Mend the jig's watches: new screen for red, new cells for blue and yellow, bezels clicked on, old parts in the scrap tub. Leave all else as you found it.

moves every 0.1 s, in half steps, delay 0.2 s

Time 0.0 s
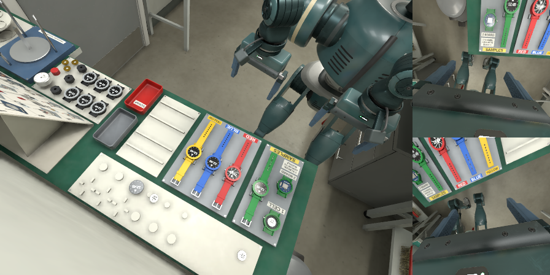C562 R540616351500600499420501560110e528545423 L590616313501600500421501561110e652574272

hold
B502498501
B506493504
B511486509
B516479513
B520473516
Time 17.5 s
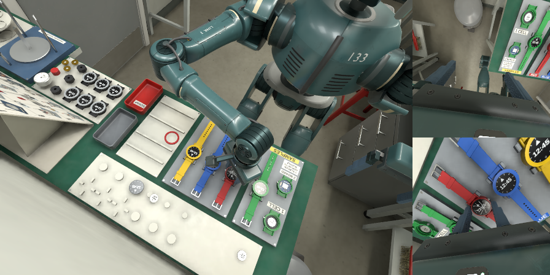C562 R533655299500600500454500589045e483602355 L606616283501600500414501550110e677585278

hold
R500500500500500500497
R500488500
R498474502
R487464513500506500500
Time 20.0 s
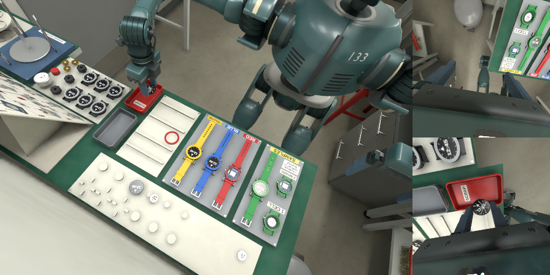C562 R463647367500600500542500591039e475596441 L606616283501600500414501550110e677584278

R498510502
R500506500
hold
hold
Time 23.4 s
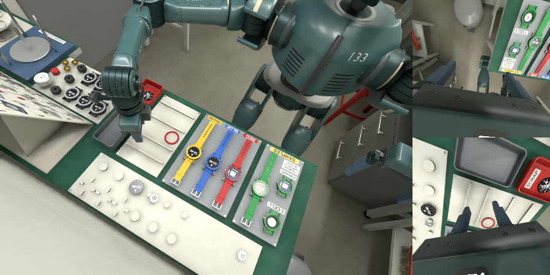C562 R462647323500600500488500599049e465598400 L606616283501600500414501550110e677584278

R505502394498462500500
R505508402498462500500
R503516422498466500500
R501524442500470502500
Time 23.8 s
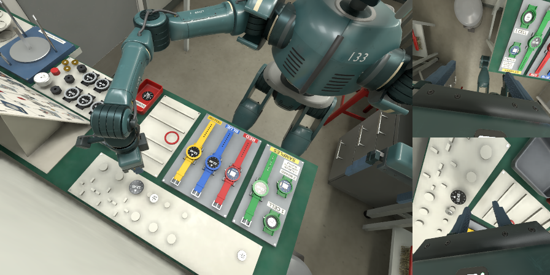C562 R463647299501600500460500592049e470598376 L606616283501600500414501550110e677584278

R499530464500476502500
R499530484498484500500
R500522496498492500500
R500512498
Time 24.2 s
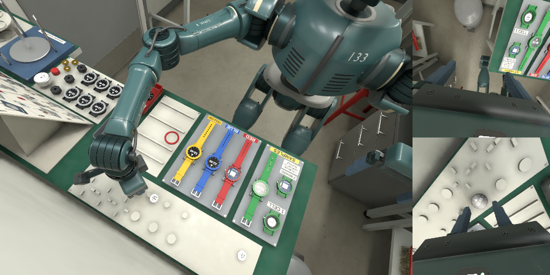C562 R464653287500600500441500581049e478599361 L606616283501600500414501550110e677584278

hold
hold
hold
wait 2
R496504498
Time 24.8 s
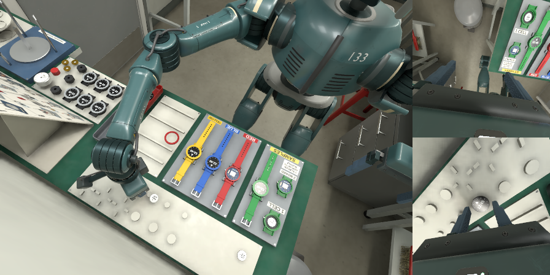C562 R464655287500600500440500580049e478601361 L606616283501600500414501550110e677584278

R494506495
R498510496
R500510500
R500506500
hold
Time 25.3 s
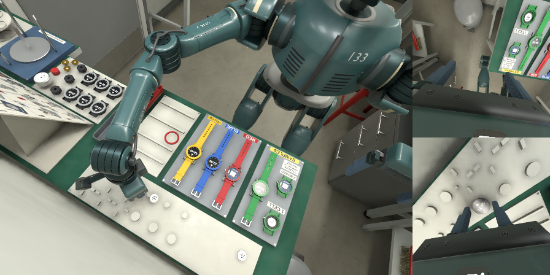C562 R463656286500600500440500580049e479601360 L606616283501600500414501550110e677584278

hold
R500500500500500500488
hold
hold
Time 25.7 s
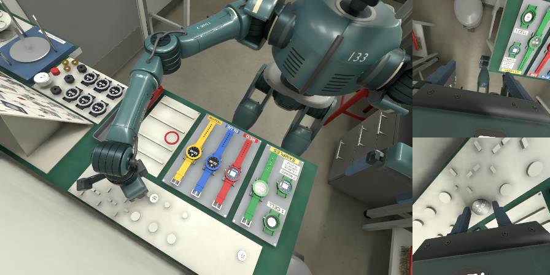C562 R463657286500600500440500580049e479601360 L606616283501600500414501550110e677584278

hold
R500496500
R500480500500500500497
R504464500
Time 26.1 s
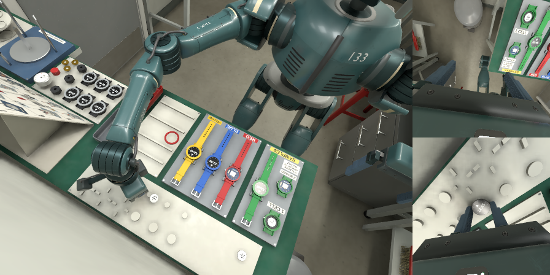C562 R463657286500600500440500580040e479601360 L606616283501600500414501550110e677584278

R522458504500502500500
R541462508500506500500
R567474512500510500500
R589488516500512500500
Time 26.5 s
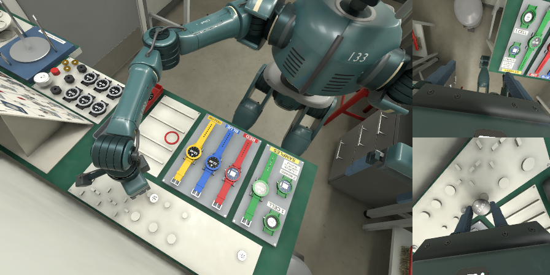C562 R466649287500600499441500581040e478599361 L606616283501600500414501550110e677584278

R599496519502514500500
R603498519502514500500
R605500517500514500500
R603500517500514500500
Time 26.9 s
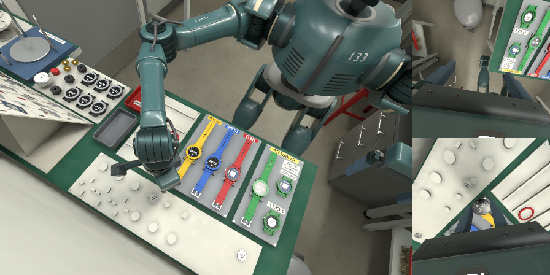C562 R487647291500600500449500586040e476598365 L606616283501600500414501550110e677584278

R603500517500514500500
R605500519500514500500
R601502519500514498500
R593504516500514498500
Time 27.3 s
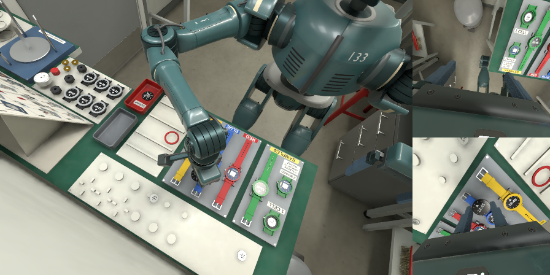C562 R510647295499600500458500591040e477599363 L606616283501600500414501550110e677584278

R577510513500514500500
R561516509500512500500
R540522506500510498500
R522524504500506500500
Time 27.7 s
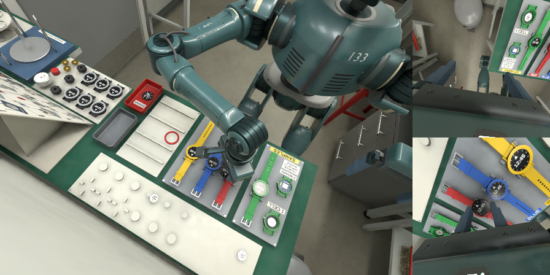C562 R529648299499600500468500595040e481600357 L606616283501600500414501550110e677584278

R508520503
R500512500
hold
hold
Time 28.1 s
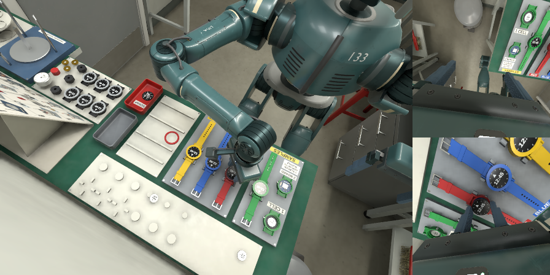C562 R533653299499600500471500596040e483602355 L606616283501600500414501550110e677584278

R500500500
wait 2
R500504500
R500506500
R500508500
R500508500
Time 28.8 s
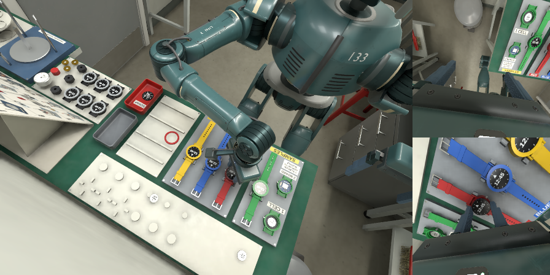C562 R533653299500600500471500596040e483603355 L606616283501600500414501550110e677584278

R500506500
hold
hold
R500502498
hold
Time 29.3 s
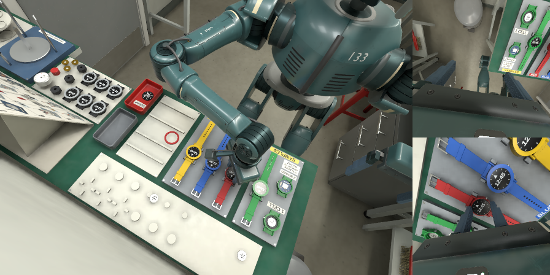C562 R533655299500600500471500596040e483603355 L606616283501600500414501550110e677584278

hold
R500502498500500500506
hold
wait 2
R500498500
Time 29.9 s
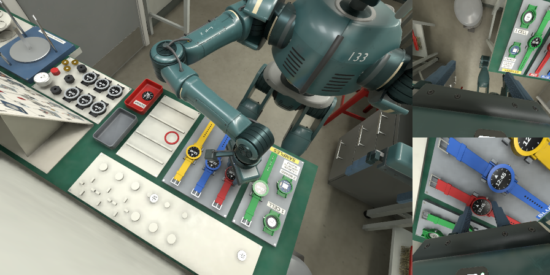C562 R533655299500600500471500596046e483603355 L606616283501600500414501550110e677584278

R500488500
R498474502500500500509
R483468511
R466468521500496500500
R445476533500494498500
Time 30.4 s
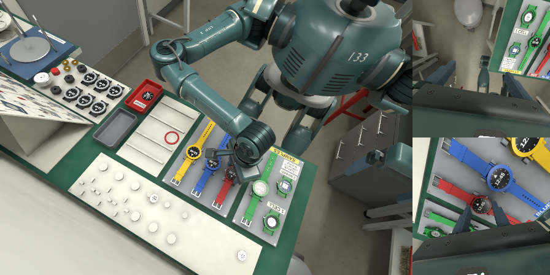C562 R533652299500600500471500596047e483602355 L606616283501600500414501550110e677584278

R430488544500492498500
R417496551500492500500
R409498554502492500500
R407500556502492500500
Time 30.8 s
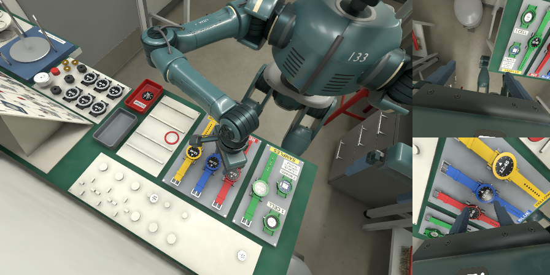C562 R521647306500600500468501595055e475600365 L606616283501600500414501550110e677584278

R407502558500492500500e472492590
R413506554500492500500
R419510551502492500500
R434522540502492500500
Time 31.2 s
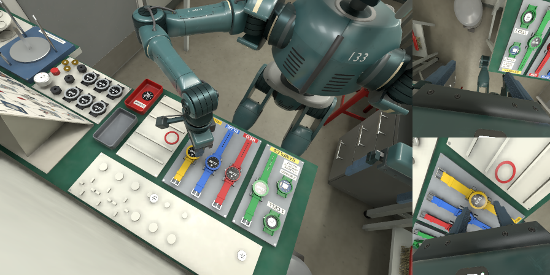C562 R501647318500600500462501592055e467599385 L606616283501600500414501550110e677584278

R451532528500492500500
R473534516500494500500
R489530507
R498522502500498502500
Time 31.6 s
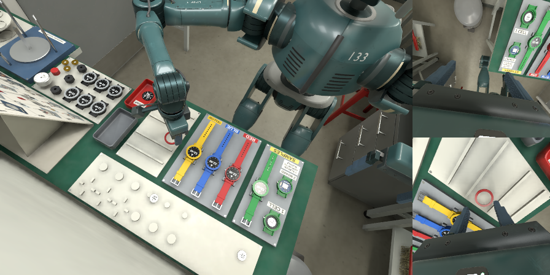C562 R486651327501600500456500590055e465600400 L606616283501600500414501550110e677584278

R500512500
R500504500
hold
hold
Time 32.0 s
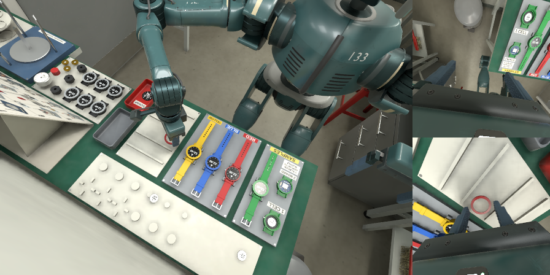C562 R485656328500600500454500589055e465602401 L606616283501600500414501550110e677584278

R500508500
R500514500
R500514500
R502510498
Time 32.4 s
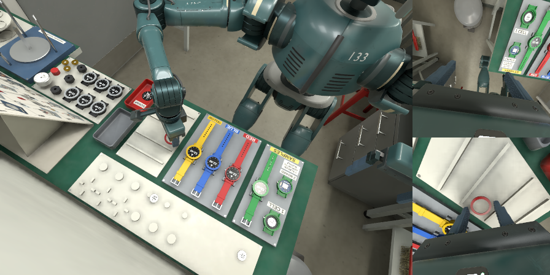C562 R485658328500600500454500589055e465602401 L606616283501600500414501550110e677584278

hold
R500502500500500500490
hold
hold
